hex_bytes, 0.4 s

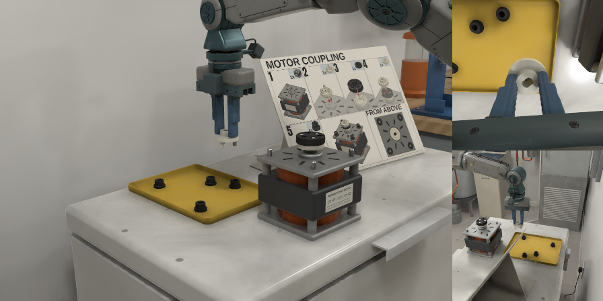R -5 266 1036, 0 100 1, 76 1 -65, 24. Camera 423, -1 29 96, 100 2 0

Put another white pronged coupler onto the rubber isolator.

85E96270F7F680CE8EDE2
